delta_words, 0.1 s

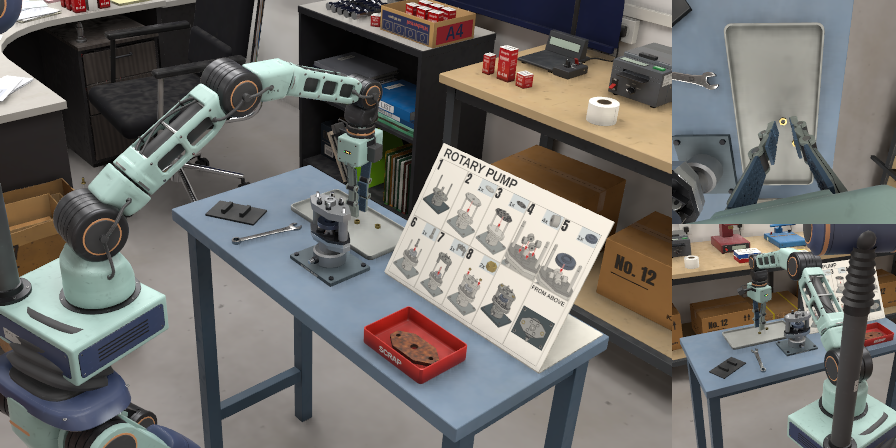R 67 931 1745, 0 100 1, 60 0 80, 23. Base. Camera 981, 1 49 87, 100 -2 0

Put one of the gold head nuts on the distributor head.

R left 1 down 9 near 1 B500500500
